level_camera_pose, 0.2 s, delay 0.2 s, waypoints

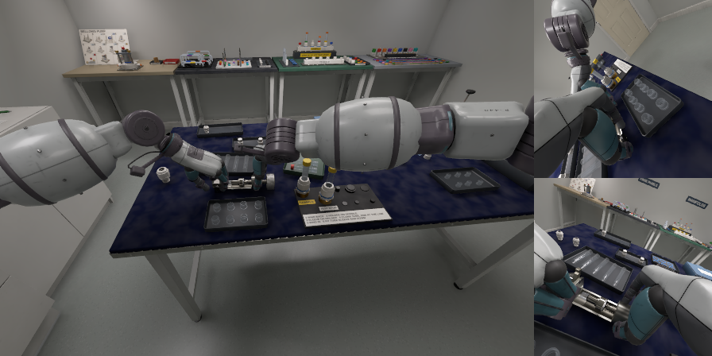R -35 456 531, -20 98 0, -5 -1 100, 24, tips 21 28 153, 22 88 155, 9 56 78. L -167 442 480, 4 97 25, -100 4 1, 18, tips 22 -31 153, 23 -84 155, 8 -54 93. Base. Head -1 40. Camera 495, 0 65 76, 100 0 0
R491614383480598500495499600024t500500500i500500500m500500500 L458610370504597525400504501018t500500500i500500500m500500500 B500500500 E500500

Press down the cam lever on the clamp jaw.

R491614383480598499495500600008t504531491i505467490 L458613372504597525400504501017t500501500i500499500m500500499 E499500
